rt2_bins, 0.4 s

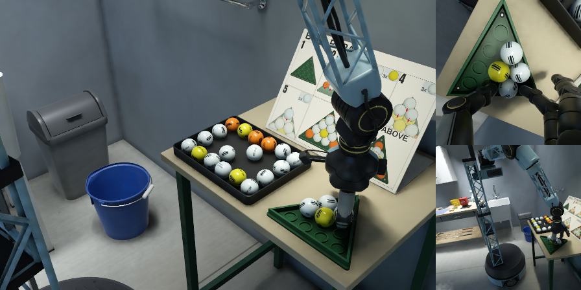R 411 -600 47, 13 5 -99, 93 34 14, 44, tips 0 -35 176, 30 95 176, 0 33 178, -30 95 176. Camera -353 -852 736, 66 51 -56, 59 -80 -3

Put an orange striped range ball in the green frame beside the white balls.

0 128 129 138 128 128 128 177 128 128 128 128 144 117 128 128 128 128 143 118
